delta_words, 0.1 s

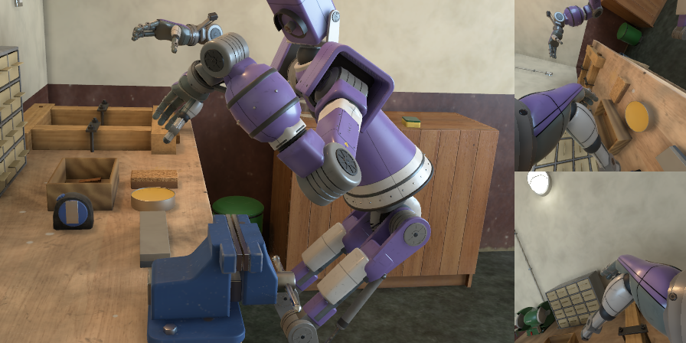R -283 126 1673, -23 35 -91, -91 -41 8, 96, tips 15 -12 123, 21 106 124, 4 106 125, -13 107 122. L -171 266 1136, -58 81 -10, 16 0 -99, 96, tips 15 19 119, 21 -113 120, 4 -114 121, -13 -114 118. Camera 438, 1 29 96, 100 -5 0

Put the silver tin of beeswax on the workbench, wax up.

done
